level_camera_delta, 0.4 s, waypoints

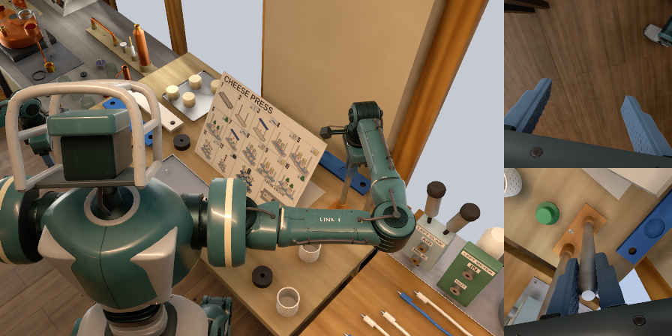R 270 1006 793, 0 100 -1, -8 1 100, 18. L -591 1060 886, 0 100 -1, 29 -1 -96, 76. Base. Camera 1213, 0 78 62, 100 0 0

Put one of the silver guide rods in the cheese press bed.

R490440495500499500482 L500500500500500500500 B500500500
